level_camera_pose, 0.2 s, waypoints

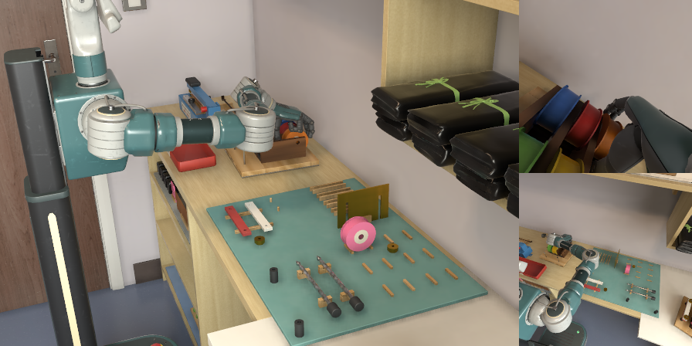R 71 760 1852, 20 98 6, 94 -21 26, 80, tips 15 -1 124, 24 95 125, 6 95 125, -10 42 58, -22 41 52. Base. Camera 833, -2 43 90, 100 4 0
R518690713520598506594479526080t500500500i500500500m500500500r500500500l500500500 B500500500

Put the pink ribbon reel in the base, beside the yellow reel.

R517687713520598506594479526081r500499506l501499504
